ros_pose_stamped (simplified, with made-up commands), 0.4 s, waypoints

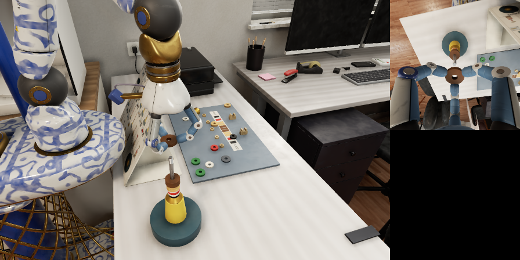R 339 -256 285, 0 0 -100, 63 77 0, 30, tips 0 -24 132, 20 11 132, -19 11 132. Base. Camera 284 -670 607, 21 79 -57, 96 -27 -1
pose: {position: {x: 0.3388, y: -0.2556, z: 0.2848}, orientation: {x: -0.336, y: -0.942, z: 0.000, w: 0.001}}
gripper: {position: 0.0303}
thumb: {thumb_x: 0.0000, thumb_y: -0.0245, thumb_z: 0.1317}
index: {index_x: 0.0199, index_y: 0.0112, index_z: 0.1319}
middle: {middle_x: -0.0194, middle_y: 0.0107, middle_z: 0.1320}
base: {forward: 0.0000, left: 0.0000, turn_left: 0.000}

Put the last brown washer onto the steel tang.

pose: {position: {x: 0.3388, y: -0.2559, z: 0.2310}, orientation: {x: -0.336, y: -0.942, z: 0.001, w: 0.001}}
gripper: {position: 0.0157}
thumb: {thumb_x: 0.0000, thumb_y: -0.0218, thumb_z: 0.1307}
index: {index_x: 0.0159, index_y: 0.0092, index_z: 0.1294}
middle: {middle_x: -0.0152, middle_y: 0.0087, middle_z: 0.1299}
base: {forward: 0.0001, left: 0.0001, turn_left: 0.000}
